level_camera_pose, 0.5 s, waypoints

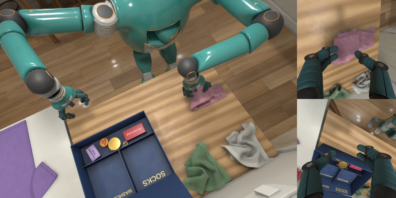R -349 663 244, 1 100 1, 57 -1 82, 52, tips 0 -35 145, 12 34 147, -12 34 147. L 153 779 351, 29 96 2, 95 -30 10, 41, tips 0 29 146, 12 -29 147, -12 -29 147. Base. Camera 852, -9 92 38, 100 9 0
R413666311501600501557499582052t500500500i500500500m500500500 L538695338529596502595470510041t500500500i500500500m500500500 B500500500

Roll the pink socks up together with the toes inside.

L543700339524597503596476514038t500499500i500501500m500502501
